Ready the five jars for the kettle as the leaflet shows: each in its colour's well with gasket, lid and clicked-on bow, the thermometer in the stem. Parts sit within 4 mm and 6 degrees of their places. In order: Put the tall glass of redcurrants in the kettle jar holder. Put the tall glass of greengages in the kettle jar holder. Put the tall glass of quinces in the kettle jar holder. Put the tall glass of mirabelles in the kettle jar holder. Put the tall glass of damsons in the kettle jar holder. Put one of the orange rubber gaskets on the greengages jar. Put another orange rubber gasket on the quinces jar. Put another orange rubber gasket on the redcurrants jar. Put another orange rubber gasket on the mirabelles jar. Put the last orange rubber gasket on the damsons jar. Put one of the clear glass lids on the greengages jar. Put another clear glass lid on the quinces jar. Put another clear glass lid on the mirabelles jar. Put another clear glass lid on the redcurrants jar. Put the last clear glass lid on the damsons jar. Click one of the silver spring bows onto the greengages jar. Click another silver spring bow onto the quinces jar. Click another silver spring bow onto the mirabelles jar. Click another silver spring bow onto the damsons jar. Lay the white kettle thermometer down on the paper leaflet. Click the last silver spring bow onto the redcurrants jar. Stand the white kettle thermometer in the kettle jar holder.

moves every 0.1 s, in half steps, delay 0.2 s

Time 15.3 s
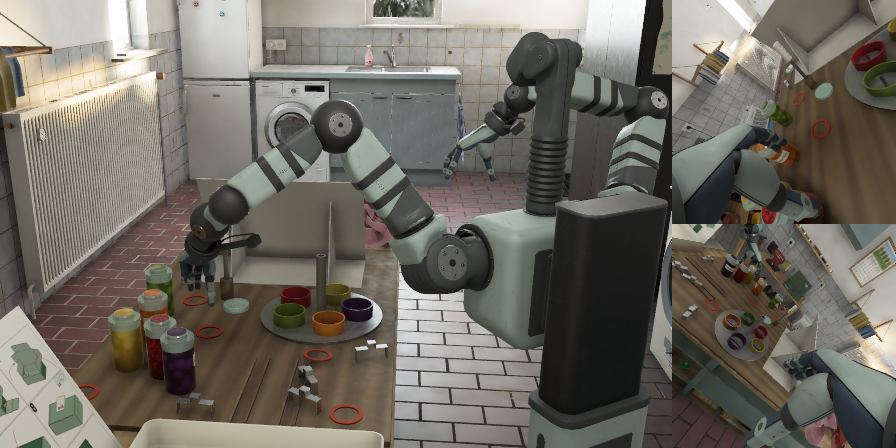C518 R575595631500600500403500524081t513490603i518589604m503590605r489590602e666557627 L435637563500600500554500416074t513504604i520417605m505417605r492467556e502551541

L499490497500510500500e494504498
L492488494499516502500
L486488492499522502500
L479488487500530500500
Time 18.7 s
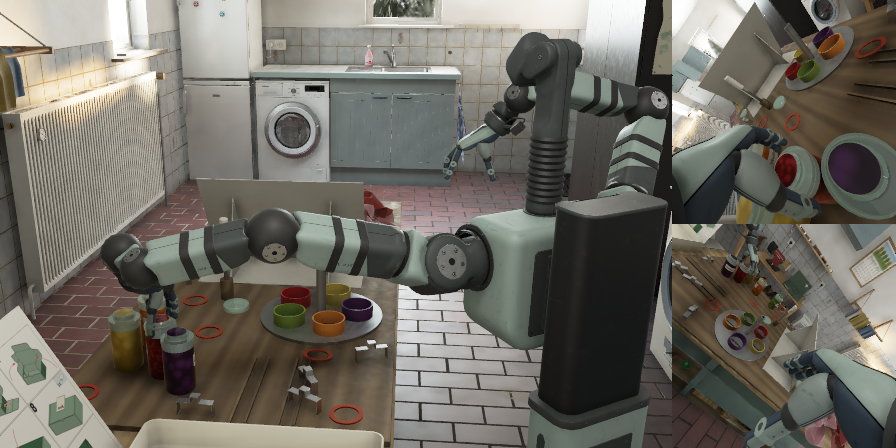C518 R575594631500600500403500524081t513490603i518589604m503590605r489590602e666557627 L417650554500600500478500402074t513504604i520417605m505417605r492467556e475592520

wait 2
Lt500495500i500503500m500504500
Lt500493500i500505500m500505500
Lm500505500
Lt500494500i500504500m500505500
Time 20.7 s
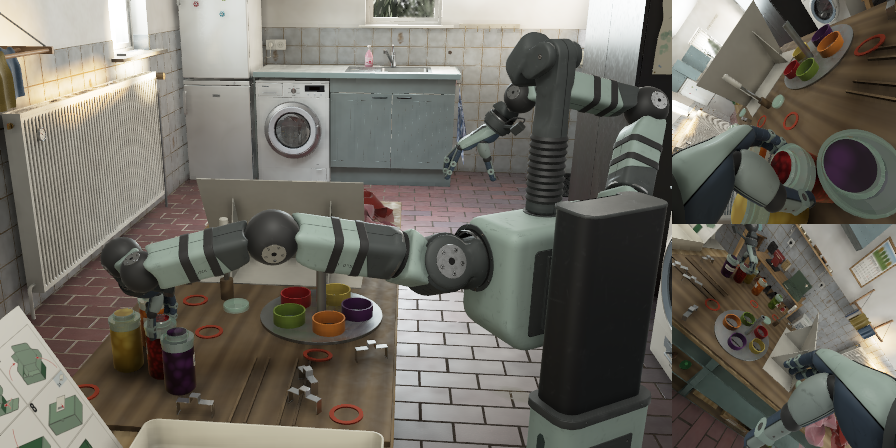C518 R575594631500600500403500524081t513490603i518589604m503590605r489590602e666557627 L417651554500600500478500402052t513496604i520432605m505431605r492467552e475592520

Lt502469495r500500498
L504492500
L506482500i498516497r500500498
L514472514
L531468535
L547464554r500499498
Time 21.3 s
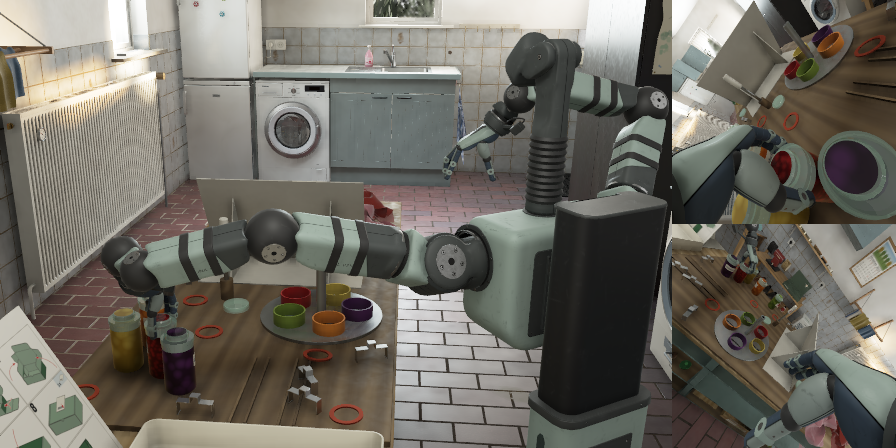C518 R575595631501600500403500524081t513490603i518589604m503590605r489590602e666557627 L417649555500600500479500402052t513496605i520432605m505431605r492466550e476590520

L559464570
L565468577
L567470578
L566472580t503469495r500499499
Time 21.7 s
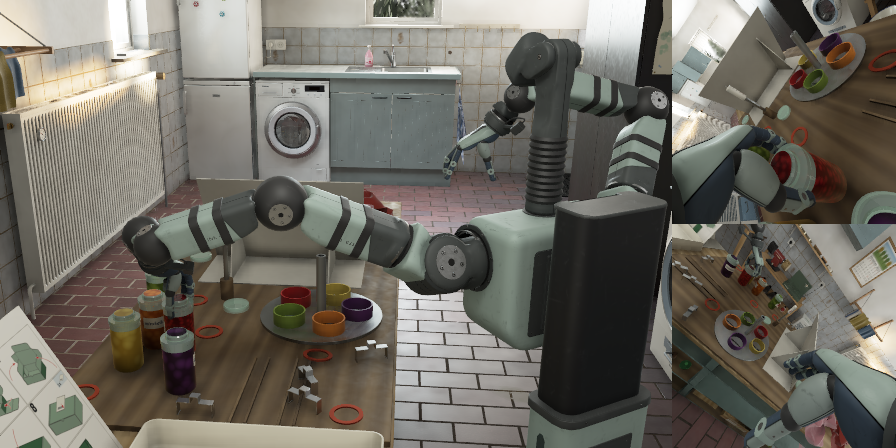C518 R575594631501600500403500524081t513490603i518589604m503590605r489590602e666557627 L427643568500600500479500402052t513496605i520432605m505431605r492466548e481573532

L566474580
L566474580
L568472581
L568474581500502500500
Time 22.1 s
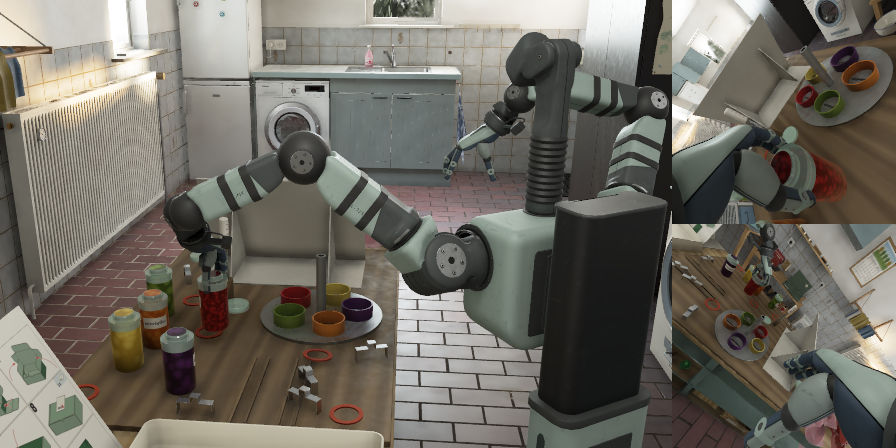C518 R575595631501600500403500524081t513490603i518589604m503590605r489590602e666557627 L441638585500600500479499402052t514496605i520432605m505431605r492465547e491561546

L567476582
L566478582
L566480580
L568482581
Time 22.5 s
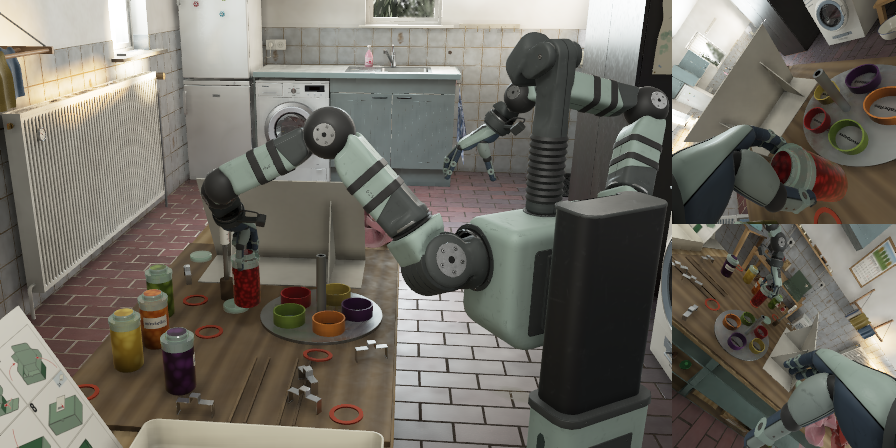C518 R575594631501600500403500524081t513490603i518589604m503590605r489590602e666556627 L455633604500600499478499402052t514496605i520432605m505431605r492465547e502554557

L568488581
L562496574
L554506564
L539514547
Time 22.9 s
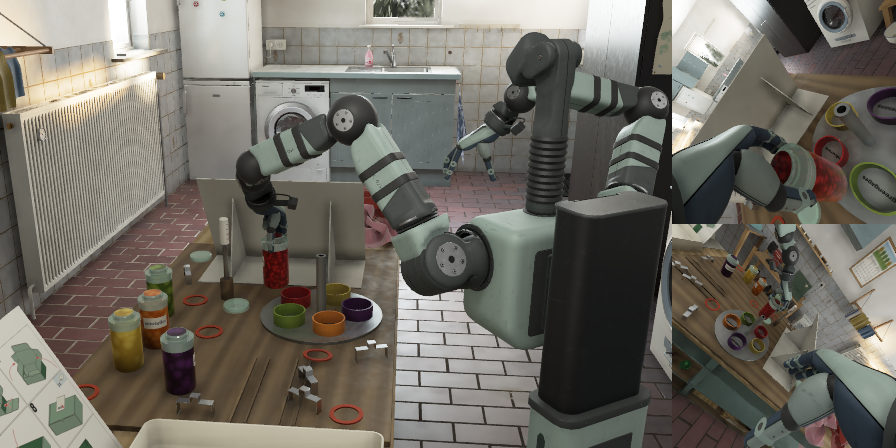C518 R575594631500600500403500524081t513490603i518589604m503590605r489590602e666556627 L469631622500600499478499402052t514496605i520432605m505431605r492465547e511552566

L523520527
L511518511t500469495r500499500
L504512502
L503504499
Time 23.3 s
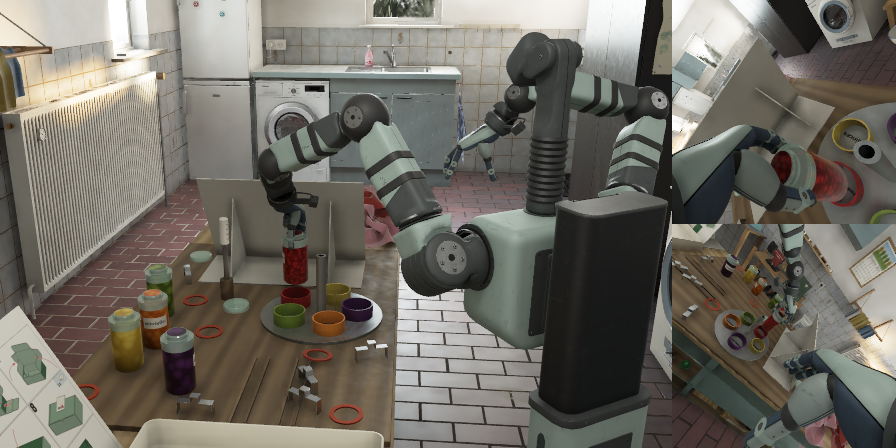C518 R575595631500600500403500524081t513490603i518589604m503590605r489590602e666556627 L476635631500600499478499402052t514496605i520432605m505431605r492465547e513553571

hold
hold
hold
hold
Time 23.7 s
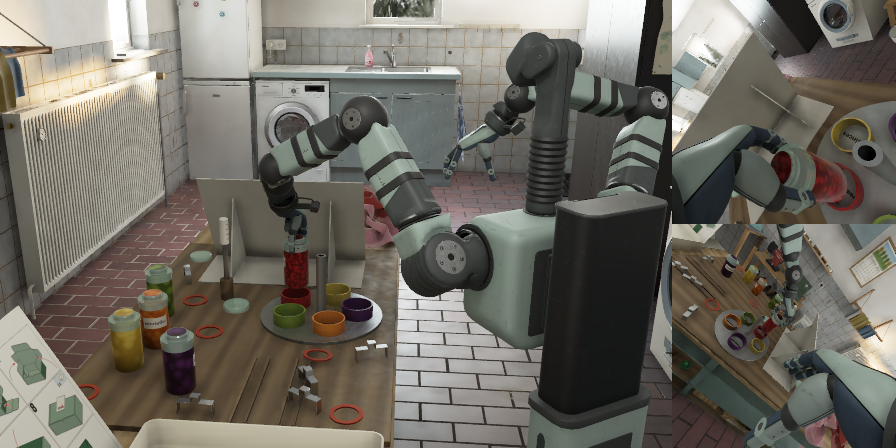C518 R575594631500600500403500524081t513490603i518589604m503590605r489590602e666556627 L477637632500600499478499402052t513496605i520432605m505431605r492464547e513554572

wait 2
L502504496
L500514496502500501500
L500524496
L500530496502500501500
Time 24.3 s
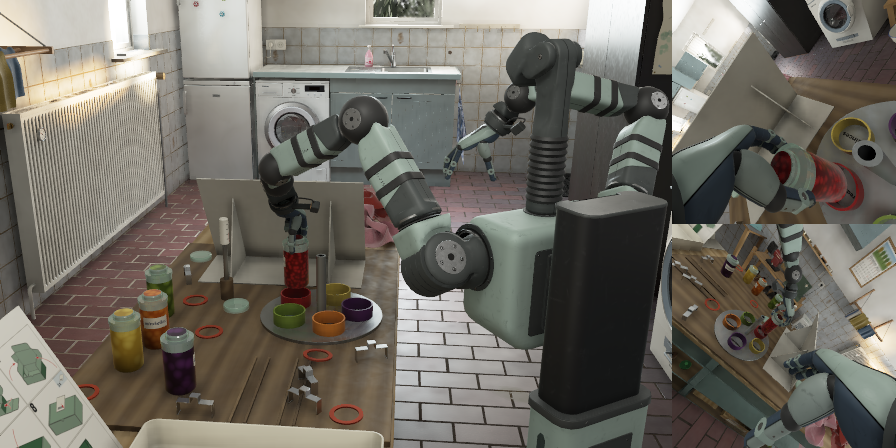C518 R575594631500600500403500524081t513490603i518589604m503590605r489590602e666557627 L477638631500600500478500402052t513496605i520432605m505431605r492464547e513554572

L502530496
L502526496
L503520499
L503516499
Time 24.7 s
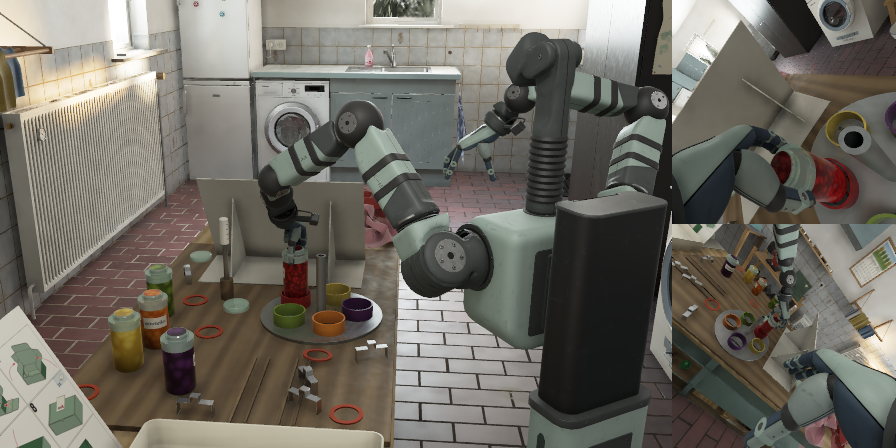C518 R575595631500600500403500524081t513490603i518589604m503590605r489590602e666557627 L476645631499600501478500402052t513496605i520432605m505431605r492464547e511557575

L503510499
L501504498
hold
hold
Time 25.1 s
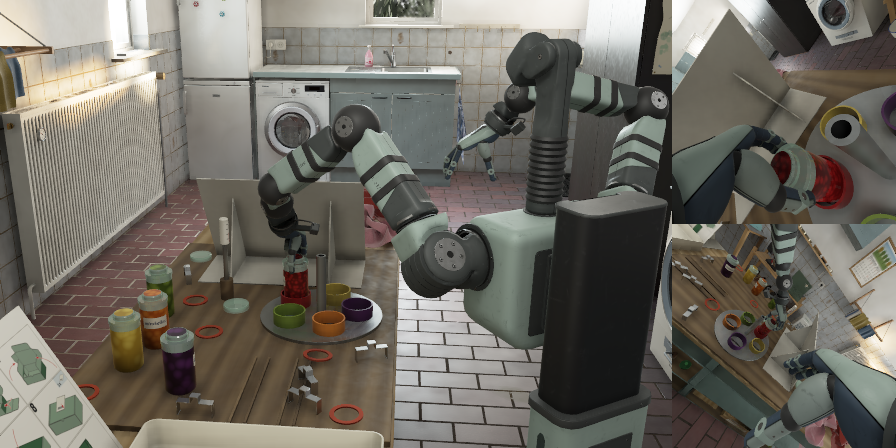C518 R575595631500600500403500524081t513490603i518589604m503590605r489590602e666556627 L476649631499600501478500402052t513496605i520432605m505431605r492464547e510558576

hold
L501502498t502477498i499512499m500512498
Lt500492500i499504500m500504500
Lt500501500i500499500m500499500
hold
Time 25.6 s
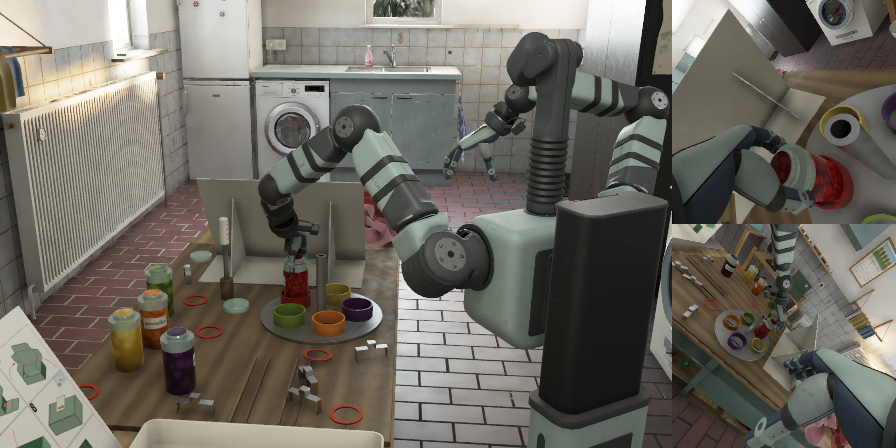C518 R575594631500600500403500524081t513490603i518589604m503590605r489590602e666557627 L476649631499600501478500402052t513496605i520431605m506431605r492464547e510558576

Lm500499500
L501500498t499500500i500499500
Lt500502500i500497500m500497500
Lt500506500i500491500m500492500r500501502
Lt500508500i500489500m500490500r500502505
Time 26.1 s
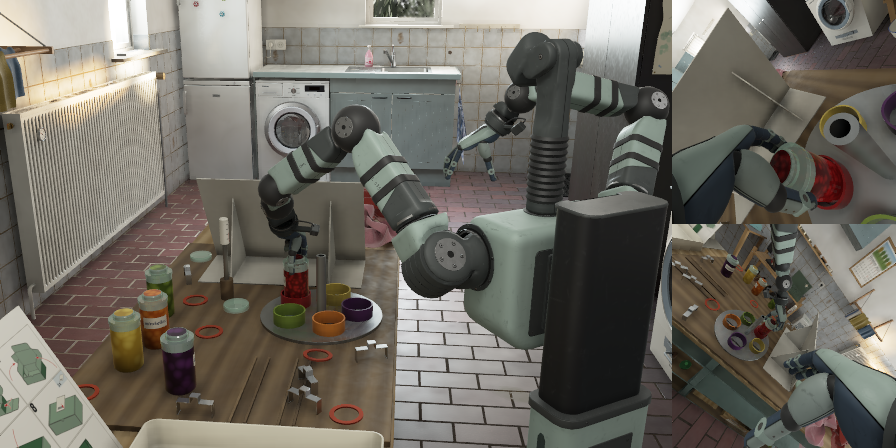C518 R575595631500600500403500524081t513490603i518589604m503590605r489590602e666557627 L476649631499600501478500402057t513498604i520429605m506429606r492464547e510559576

Lt500505500m500491500r500502506
Lt500501500r500502505
Lr500501504
L501496498
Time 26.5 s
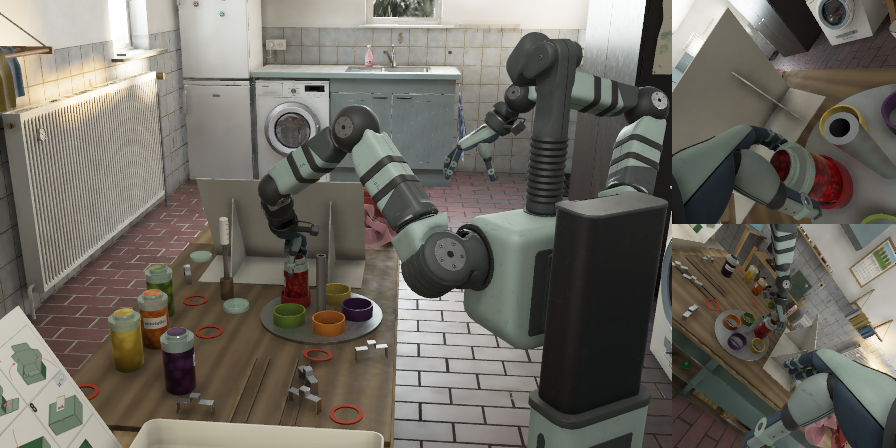C518 R575595631500600500403500524081t513490603i518589604m503590605r489590602e666557627 L476649631499600501478500402075t513506604i520418605m506418606r492466552e510559576

L501486498
L501474498
L501454498500498500500r500500501
L500434496500496500500
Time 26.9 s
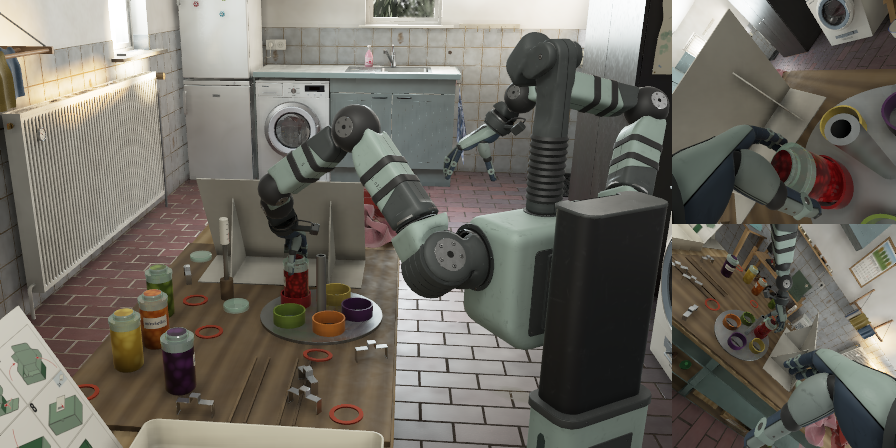C518 R575595631500600500403500524081t513490603i518589604m503590605r489590602e666557627 L476647631499600501478500402074t513504604i520418605m506417606r492467555e510557575

L492414494500490500500
L481404494500482500500
L462410493500474500500
L444424489500466500500
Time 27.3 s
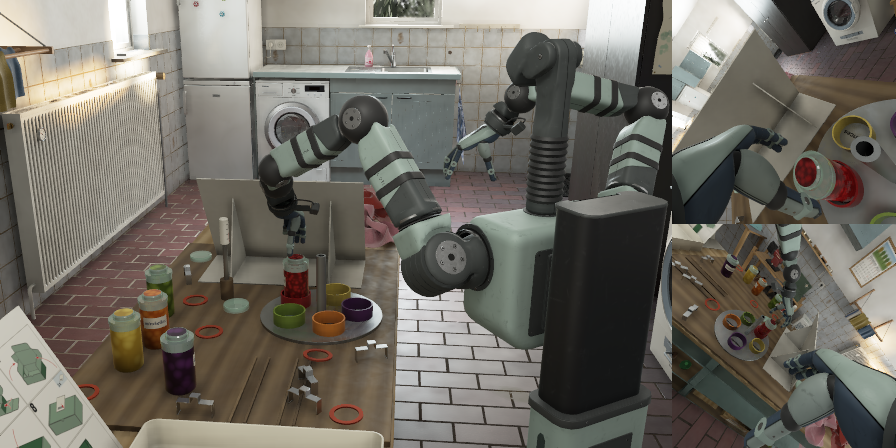C518 R575594631500600500403500524081t513490603i518589604m503590605r489590602e666557627 L475632630499600501484501401074t513504604i520418605m506417606r492467556e515551568

L431446489500464500500
L427462487500464500500
L424476485501464498500
L423484487501464498500
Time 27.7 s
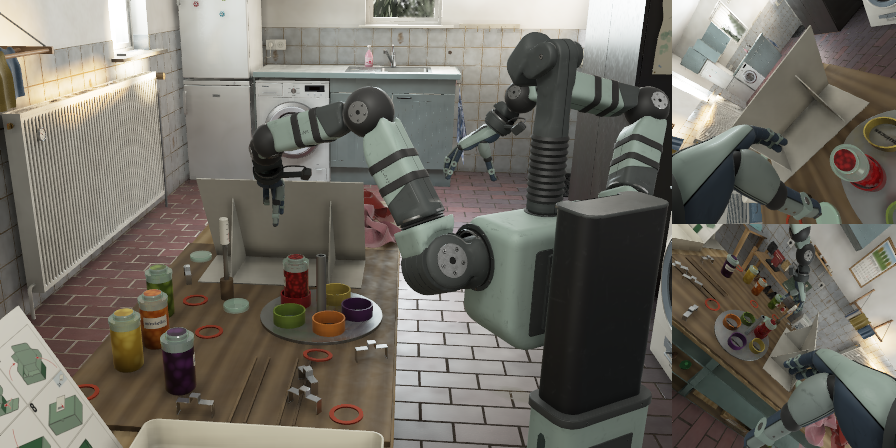C518 R575594631500600500403500524081t513490603i518589604m503590605r489590602e666557627 L462617629499600500509500400074t513504604i520418605m506417606r492467556e513549563

L423492487500462500500
L421496487499462502500
L421500487500464500500
L421504487500464500500
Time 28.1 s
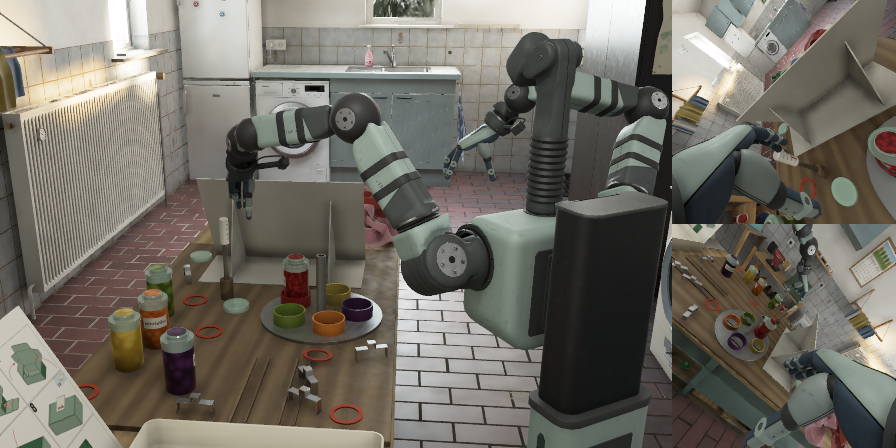C518 R575594631500600500403500524081t513490603i518589604m503590605r489590602e666557627 L444615626500600500537500407074t513504604i520418605m506417606r492467556e507553564

L418510488500464500500
L418514488502464501500
L421520487502464501500
L423524487499462502500
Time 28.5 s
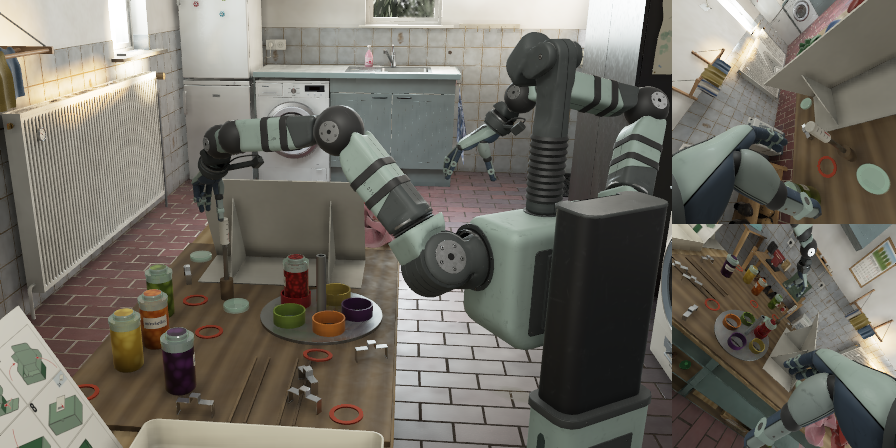C518 R575594631500600500403500524081t513490603i518589604m503590605r489590602e666557627 L425616623501600500561499421074t513504604i520418605m506417606r492467556e498561565

L423536487499462502500
L427548489502464501500
L441560491500472500500
L457562493500478500500
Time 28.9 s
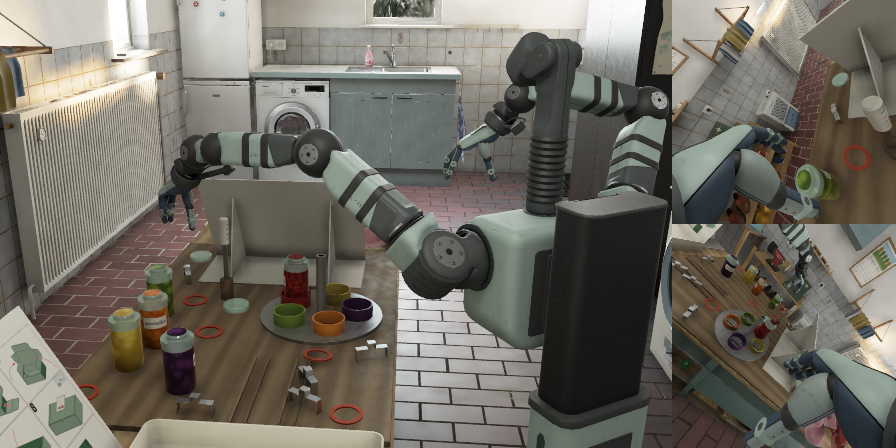C518 R575594631500600500403500524081t513490603i518589604m503590605r489590602e666557627 L408624620501600500581499441074t513504604i520418605m506417606r492467556e489574569

L478552495502486501500
L494538498501494503500
L503522499499498502500
L504512500
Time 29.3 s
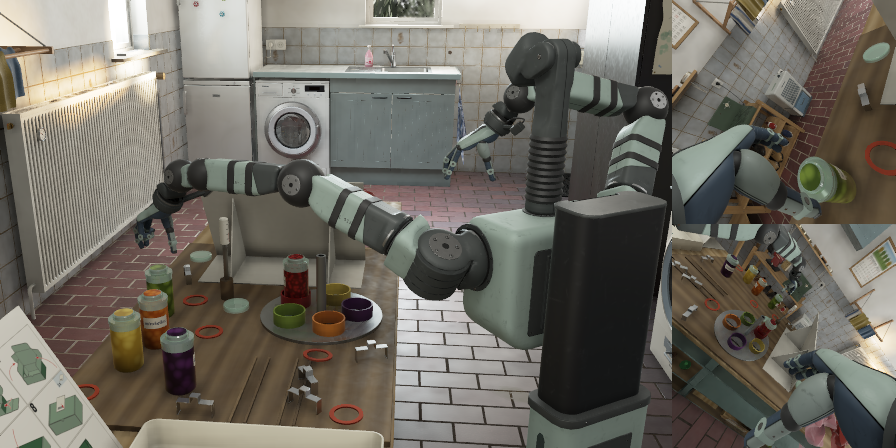C518 R575595631501600500403500524081t513490603i518589604m503590605r489590602e666557627 L399636619501600500588499453074t513504604i520418605m506417606r492467556e485584571

L503506499
hold
hold
L505496498
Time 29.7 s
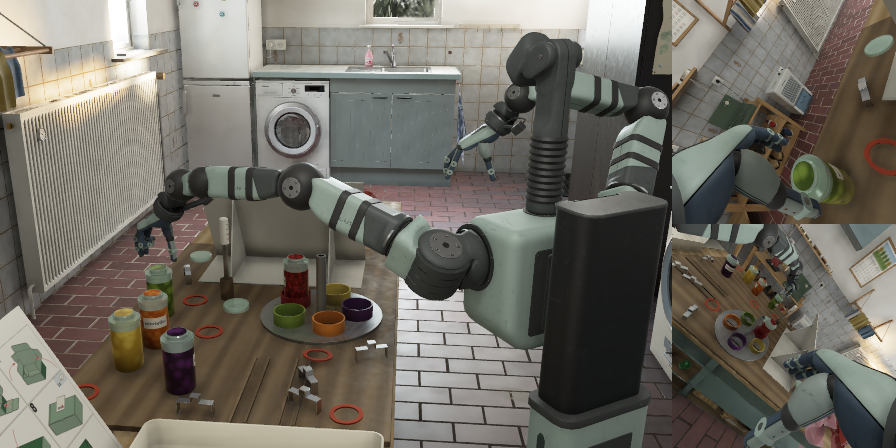C518 R575594631500600500403500524081t513490603i518589604m503590605r489590602e666557627 L399639619501600500589499454074t513504604i520418605m506417606r492467556e484585571

hold
hold
hold
hold
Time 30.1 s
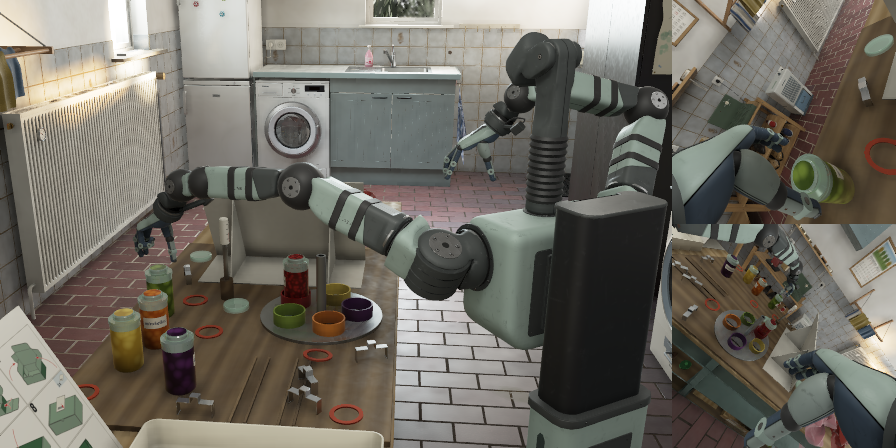C518 R575594631500600500403500524081t513490603i518589604m503590605r489590602e666557627 L399639619501600500589499454074t513504604i520418605m506417606r492467556e484585571

hold
L503506497
L502514494
L500524494
L500530494499498502500
L502530494
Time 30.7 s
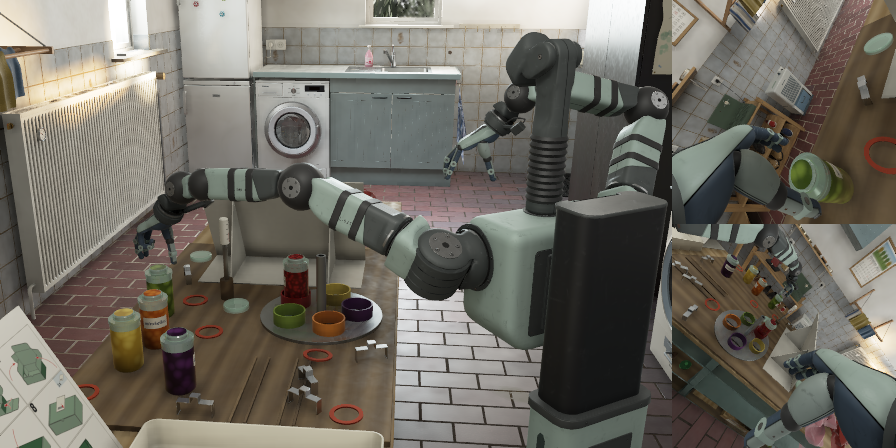C518 R575594631500600500403500524081t513490603i518589604m503590605r489590602e666556627 L399642619501600500589499454074t513504604i520418605m506417606r492467556e484586571

L505524498
L504520500
L503516499
L503510499
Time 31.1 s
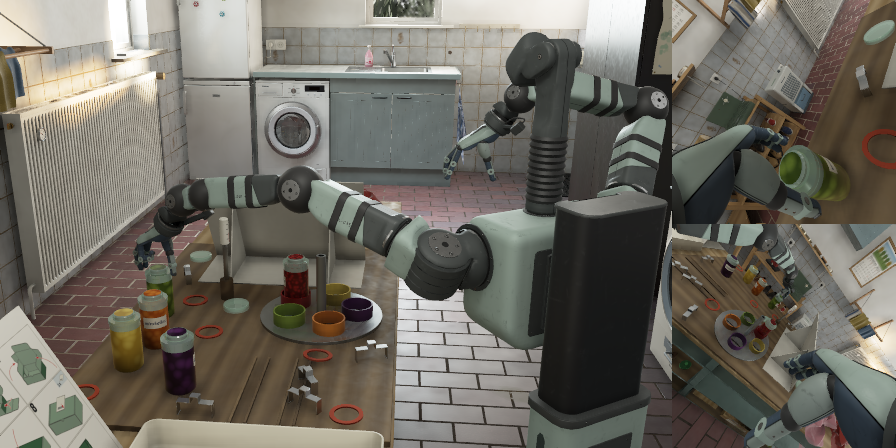C518 R575594631500600500403500524081t513490603i518589604m503590605r489590602e666556627 L399648618500600499589500454074t513504604i520418605m506417606r492467556e484587572

L503506499
hold
hold
hold
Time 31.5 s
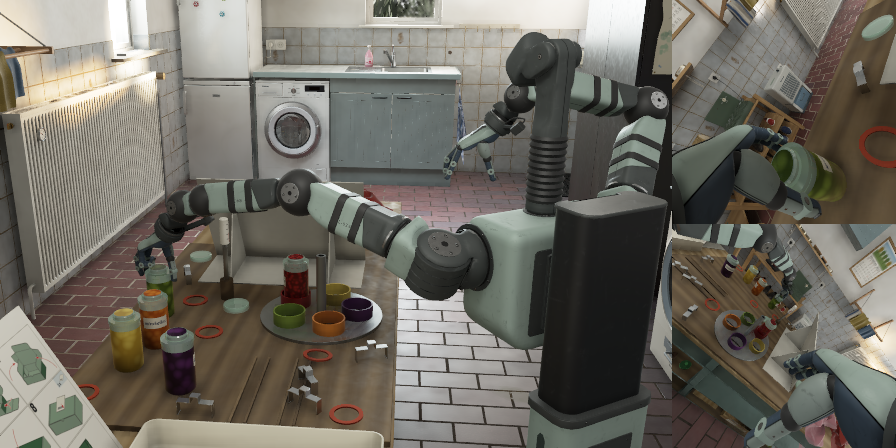C518 R575594631500600500403500524081t513490603i518589604m503590605r489590602e666557627 L399651618500600499589500454074t513504604i520418605m506417606r492467556e484589573

Lt499496500i500503500m500503500
Lt499495500i500505500m500504500
Lt500495500m500504500
Lt500495500i500505500m500504500
Lt500495500i500505500m500504500
Lt500495500i500505500m500505500
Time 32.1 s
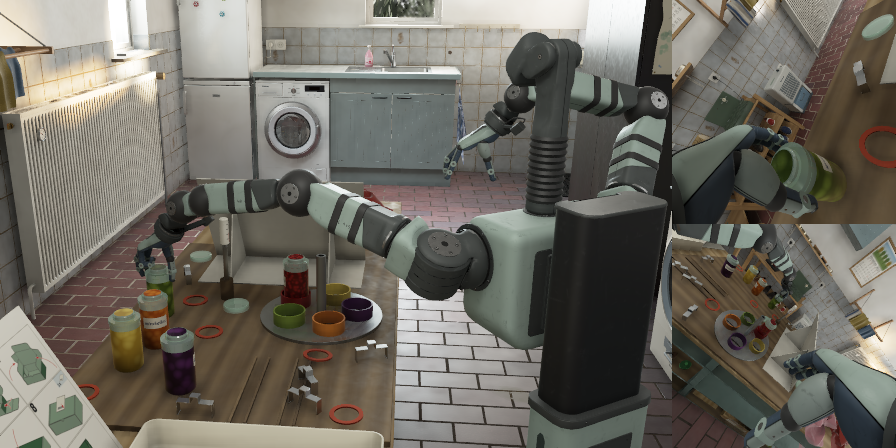C518 R575594631500600500403500524081t513490603i518589604m503590605r489590602e666557627 L399651618500600499589500454064t513499605i520423605m506421606r492467556e484589573

Lt500501500i500505500m500505500
Lt500501500i500505500m500505500
Li499500500m500505500
Lm500505500
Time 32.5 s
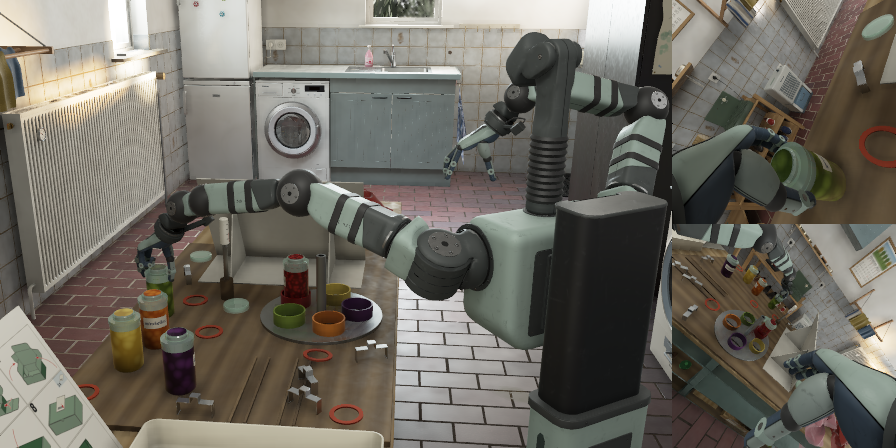C518 R575594631500600500403500524081t513490603i518589604m503590605r489590602e666557627 L399651618500600499589500454057t513498605i520428605m506428606r492467556e484589573

Lt500498500i500501500m500500499
Lt500487500i500507500m500505499r500499499
Lt501476498i499512499m500510497r500500497
Lt502470496i499515498m499515497
L505496498i499515498r500500498
Lt502470495i499517498m499516497r500500498
Lm500516497r500500498
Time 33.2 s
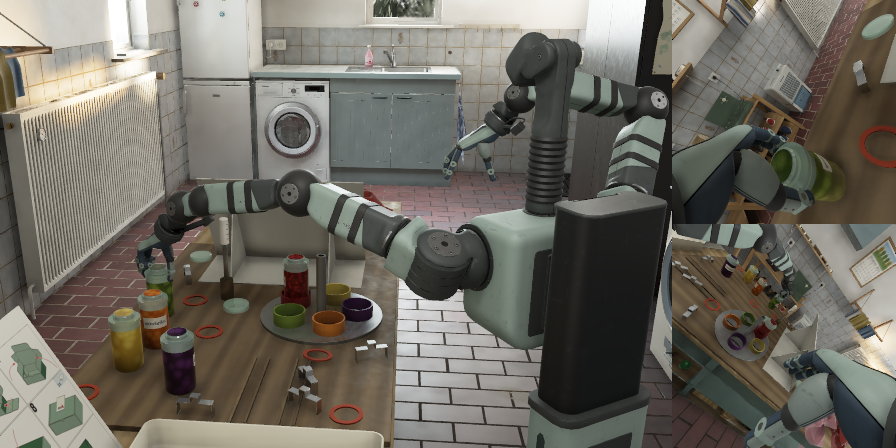C518 R575594631500600500403500524081t513490603i518589604m503590605r489590602e666557627 L399651618500600499589500454053t512495605i520429605m505429605r492466553e484588573

Lr500500498
hold
Lr500500498
hold
L504494500
Lr500499498
hold
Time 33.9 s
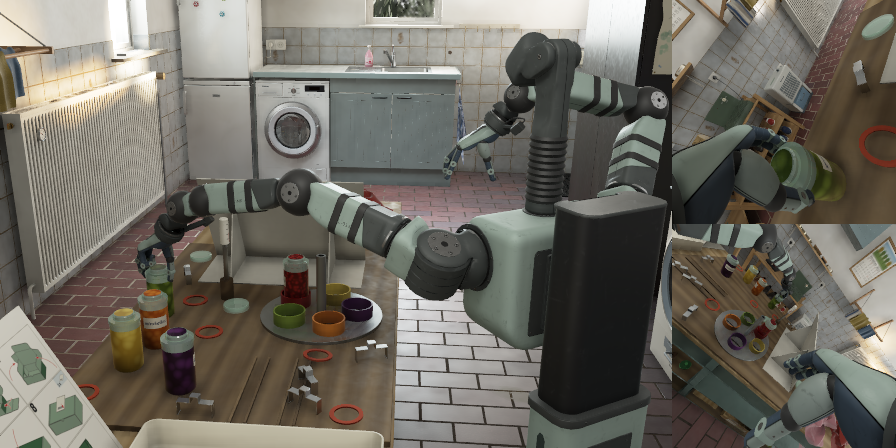C518 R575594631500600500403500524081t513490603i518589604m503590605r489590602e666557627 L399651618500600499589500455052t513495605i520430605m505430605r492466549e484588573

L505494498
hold
L504492500r500499499
L504482500
L508470497502504501500
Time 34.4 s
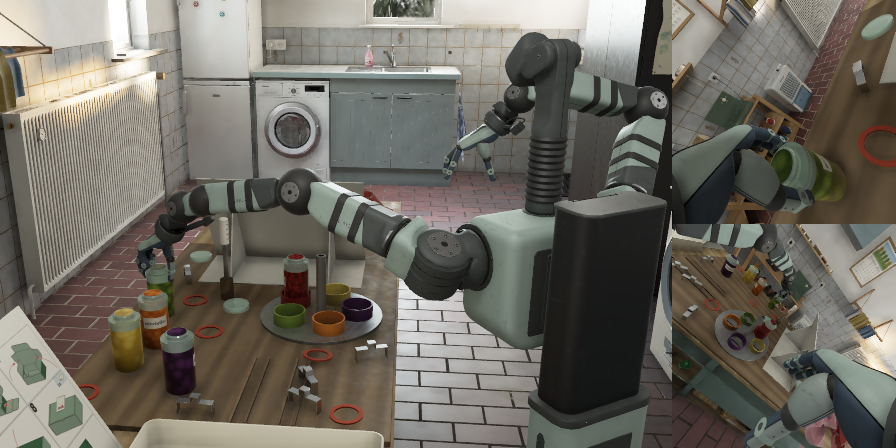C518 R575594631500600500403500524081t513490603i518589604m503590605r489590602e666557627 L399651618500600499589500454052t513495605i520430605m505430605r492465548e484588573

L526458494502512501500
L549448492500518500500
L576450489500524500500
L598460484500530500500
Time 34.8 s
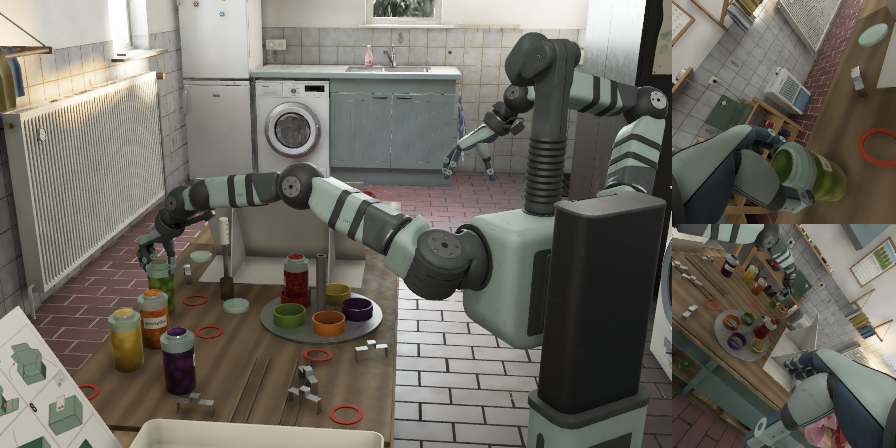C518 R574595631501600500403501524081t513490603i518589604m503590605r489590602e666557627 L402645618500600500586500449052t513495605i520430605m505430605r492464547e488578571

L606470484500532500500e561422493
L606476484498530499500e561434493
L607482482498530499500e559442488
L609486483500530500500
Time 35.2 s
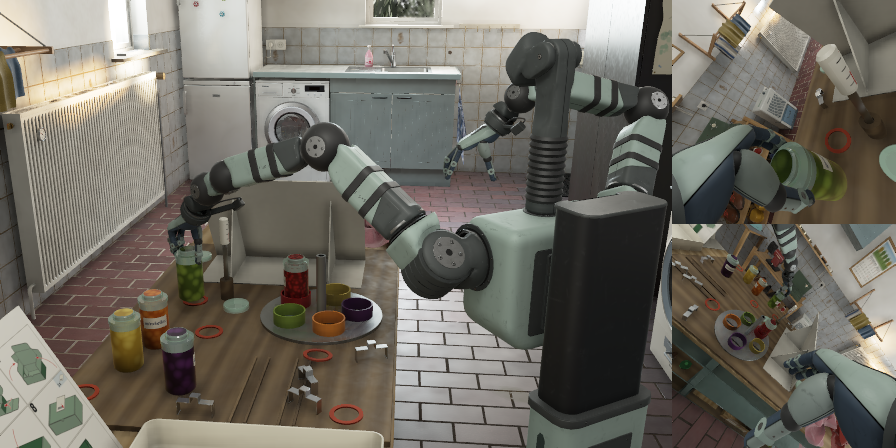C518 R575594631500600500403500524081t513490603i518589604m503590605r489590602e666556627 L423638615500600500573501432052t513495605i520430605m505430605r492464547e501560569

L609486483500530500500
L611488484498530499500
L609492483499530497500
L606494484499528497500
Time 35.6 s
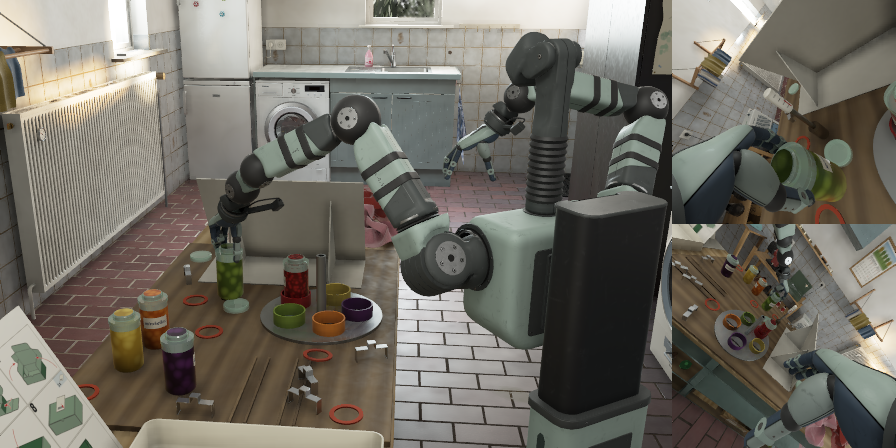C518 R575594631501600500403500524081t513490603i518589604m503590605r489590602e666556627 L446635611499600500556501417052t513495605i520430605m505430605r492464547e515549565

L593498485498524499500
L574500488500522500500
L553504492501516498500
L535506495501512498500
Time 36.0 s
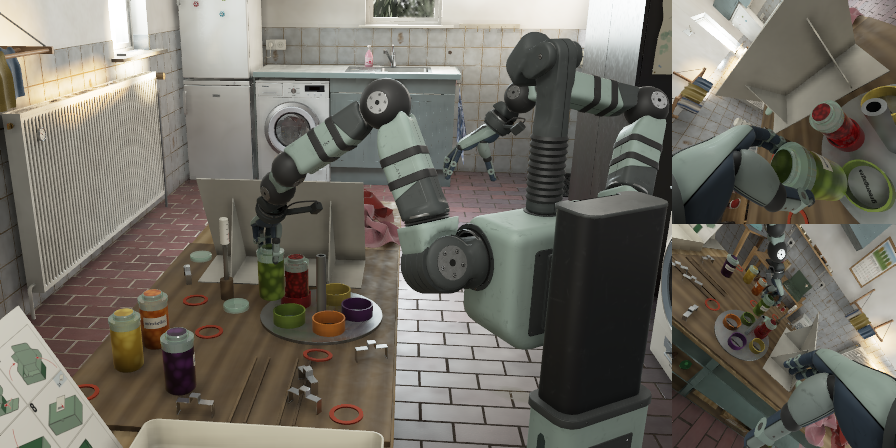C518 R575594631500600500403500524081t513490603i518589604m503590605r489590602e666556627 L468635608499600500538500408052t513495605i520430605m505430605r492464547e525544561

L517506496
L505504498498502499500
L503502497
hold
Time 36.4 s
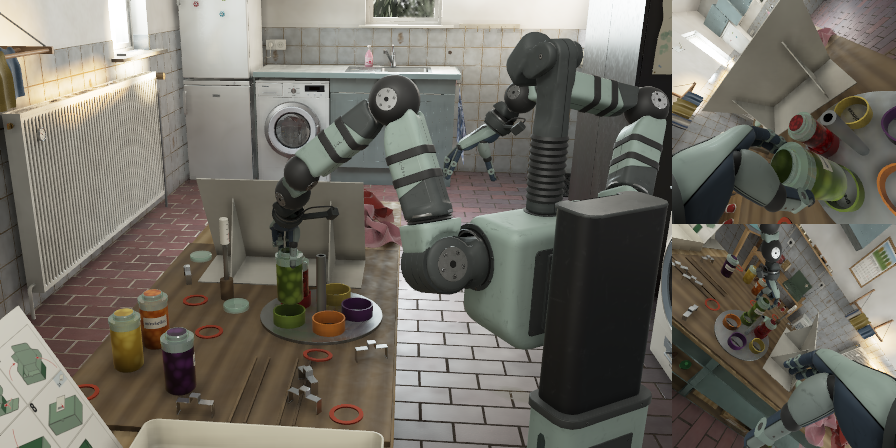C518 R575595631500600500403500524081t513490603i518589604m503590605r489590602e666556627 L474636607500600500531500405052t513495605i520430605m505430605r492464547e526543561

hold
hold
hold
hold
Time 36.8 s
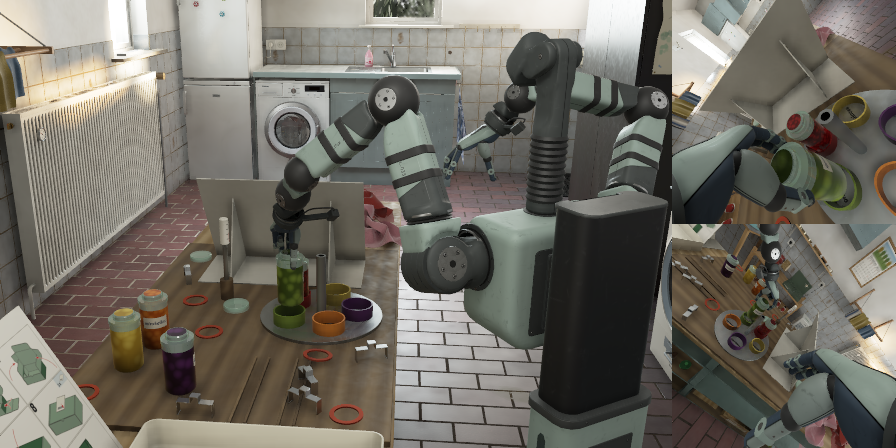C518 R575595631500600500403500524081t513490603i518589604m503590605r489590602e666556627 L474637607500600500531500405052t513495605i520430605m505430605r492464547e526543561

L498498499
hold
L501498498
hold
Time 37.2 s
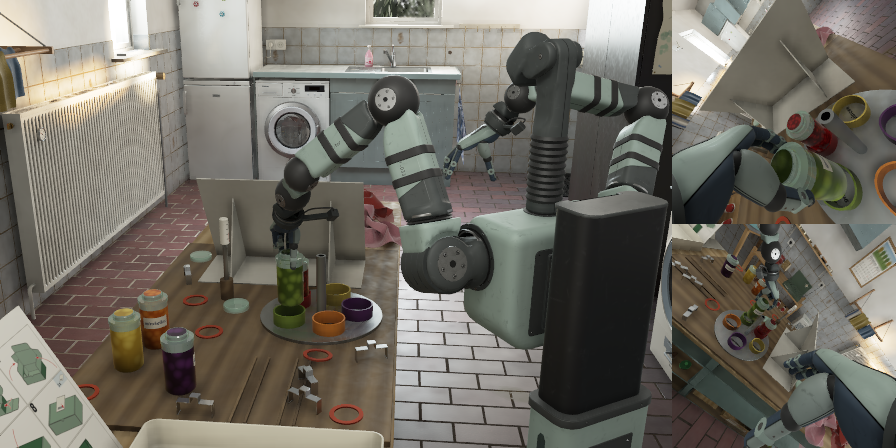C518 R575595631500600500403500524081t513490603i518589604m503590605r489590602e666556627 L474637607500600500531499405052t513495605i520430605m505430605r492464547e525544561

hold
Lt503470495i497517498r500499500
hold
hold
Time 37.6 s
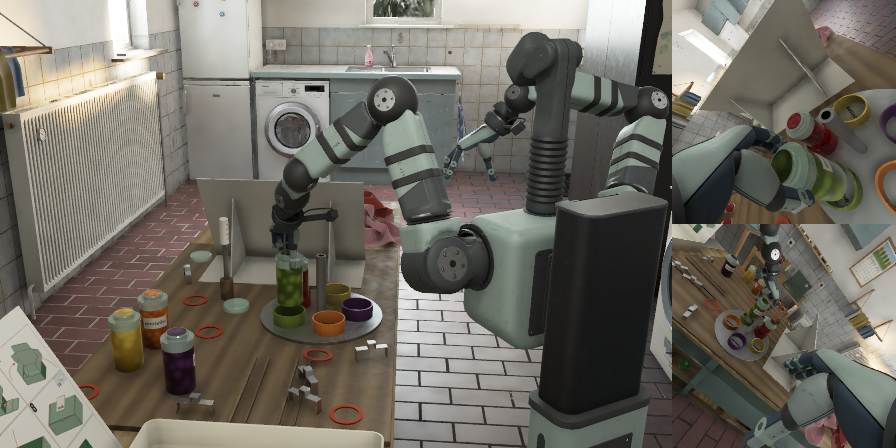C518 R575594631500600500403500524081t513490603i518589604m503590605r489590602e666556627 L474637607500600500531499405052t513495605i520430605m505430605r492464547e525544561

L502504496502500501500
L500512494501500503500
L500522494
L500528496
